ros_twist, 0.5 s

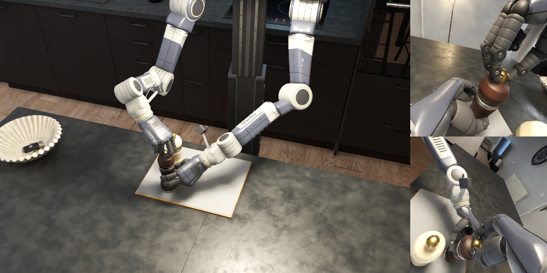R 525 -211 1096, 0 0 -100, 49 87 0, 12, tips 15 33 124, 24 60 125, 6 60 125, -10 40 59, -21 40 54. L 526 -206 993, -21 -80 -56, -97 25 0, 40, tips 15 -20 124, 24 -74 125, 6 -75 125, -10 -43 56, -22 -42 51. Base. Camera 1462 131 2014, -74 -16 -66, -18 98 -3

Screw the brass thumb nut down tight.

right_twist: {linear: {x: 0.000, y: 0.002, z: -0.001}, angular: {x: 0.00, y: 0.00, z: -1.98}}
right_gripper: {position: 0.000}
right_thumb: {thumb_x: 0.000, thumb_y: 0.000, thumb_z: 0.000}
right_index: {index_x: 0.000, index_y: 0.000, index_z: 0.000}
right_middle: {middle_x: 0.000, middle_y: 0.000, middle_z: 0.000}
right_ring: {ring_x: -0.002, ring_y: 0.003, ring_z: -0.005}
right_little: {little_x: -0.001, little_y: 0.002, little_z: -0.005}
left_twist: {linear: {x: 0.000, y: 0.000, z: 0.000}, angular: {x: 0.00, y: 0.00, z: 0.00}}
left_gripper: {position: 0.025}
left_thumb: {thumb_x: 0.000, thumb_y: 0.000, thumb_z: 0.000}
left_index: {index_x: 0.000, index_y: 0.000, index_z: 0.000}
left_middle: {middle_x: 0.000, middle_y: 0.000, middle_z: 0.000}
left_ring: {ring_x: 0.000, ring_y: 0.000, ring_z: 0.000}
left_little: {little_x: 0.000, little_y: 0.000, little_z: 0.000}
cmd_vel: {linear: {x: 0.000, y: 0.000}, angular: {z: 0.000}}
